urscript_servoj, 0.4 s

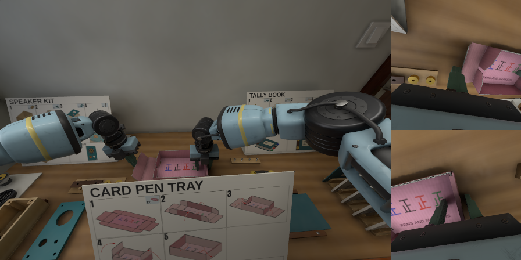R joints 128 11 -121 79 -76 65 -116, 555 -59 794, 0 -2 -100, -2 -100 2, 43. L joints 120 44 -100 90 98 -73 43, 561 229 836, 0 -18 -98, -2 -98 18, 0. Torso joints 368. Base. Camera 211 -5 1281, 78 -4 -62, -5 -100 0
servoj([2.2358, 0.1852, -2.1044, 1.3743, -1.3226, 1.1314, -2.0240]) # right
rq_move(156) # right
servoj([2.0904, 0.7696, -1.7415, 1.5681, 1.7051, -1.2761, 0.7481]) # left
rq_move(255) # left
set_torso([0.368])
set_base([0.000, 0.000, 0.0000])

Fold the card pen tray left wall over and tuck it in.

servoj([2.2225, 0.1678, -2.1160, 1.3547, -1.3290, 1.1325, -2.0200]) # right
rq_move(153) # right
servoj([2.1488, 0.6971, -1.7302, 1.5760, 1.7379, -1.3155, 0.8222]) # left
rq_move(227) # left
set_torso([0.365])
set_base([0.000, 0.000, 0.0005])
